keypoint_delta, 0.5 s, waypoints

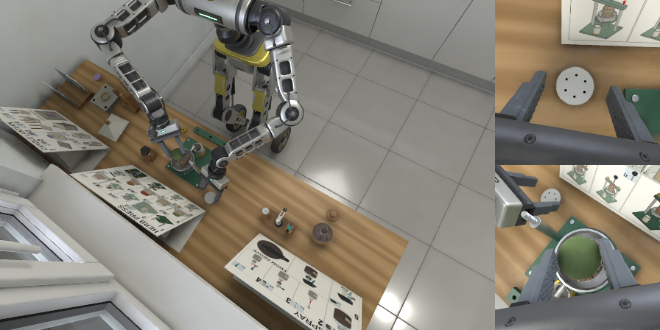R -409 959 427, 17 82 -55, -96 1 -28, 47. L -301 1086 293, -39 82 -42, -72 0 69, 69. Base. Camera 1128, -12 93 35, 99 13 0

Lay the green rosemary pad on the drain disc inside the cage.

R499516502496499497504499500 L496518494499500502498500501 B500500500
